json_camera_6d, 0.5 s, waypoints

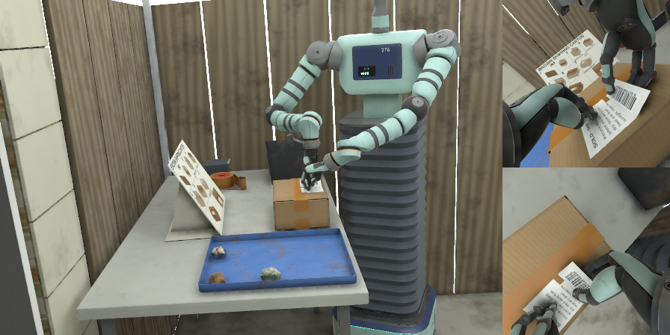R 215 42 1893, 4 89 -46, 9 45 89, 20, tips 13 22 104, 18 56 105, 4 54 103. L 205 69 1829, -16 87 47, 97 21 -7, 0, tips 11 -40 102, 20 -36 103, 3 -40 103. Base. Camera 660, -8 -96 -25
{"right": {"position": [0.215, 0.042, 1.893], "rotation": [-0.996, 0.070, 0.059, 0.085, 0.455, 0.886], "gripper": 0.020, "thumb": [0.013, 0.022, 0.104], "index": [0.018, 0.056, 0.105], "middle": [0.004, 0.054, 0.103]}, "left": {"position": [0.205, 0.069, 1.829], "rotation": [0.158, -0.446, 0.881, 0.975, 0.214, -0.066], "gripper": 0.000, "thumb": [0.011, -0.040, 0.102], "index": [0.020, -0.036, 0.103], "middle": [0.003, -0.040, 0.103]}, "base": [0.000, 0.000, 0.000]}

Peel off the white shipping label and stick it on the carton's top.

{"right": {"position": [0.216, 0.032, 1.920], "rotation": [-0.996, 0.068, 0.051, 0.076, 0.459, 0.885], "gripper": 0.030, "thumb": [0.013, 0.023, 0.104], "index": [0.018, 0.056, 0.105], "middle": [0.003, 0.071, 0.107]}, "left": {"position": [0.207, 0.073, 1.829], "rotation": [0.154, -0.449, 0.880, 0.976, 0.207, -0.065], "gripper": 0.000, "thumb": [0.014, -0.053, 0.096], "index": [0.016, -0.030, 0.100], "middle": [0.004, -0.035, 0.102]}, "base": [0.000, 0.000, 0.001]}
